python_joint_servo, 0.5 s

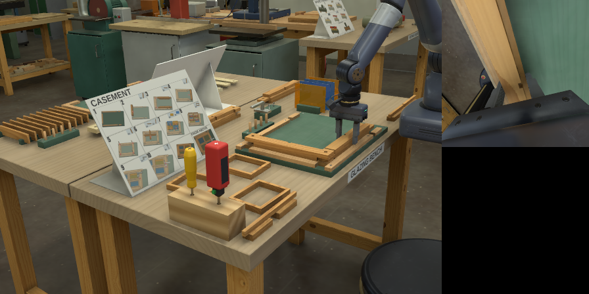R joints -60 43 100 0 38 150, 264 350 45, 0 -1 -100, 100 0 0, 45. Torso joints 571. Base. Camera -347 1777 642, 58 -72 -38, -79 -61 -4
arm.servo_j([-1.045, 0.745, 1.742, -0.005, 0.661, 2.619])
arm.gripper.move(0.045)
torso.move(0.571)
base.move(0.000, 0.000, 0.000)

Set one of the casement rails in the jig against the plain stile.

arm.servo_j([-1.051, 0.758, 1.717, 0.005, 0.671, 2.618])
arm.gripper.move(0.035)
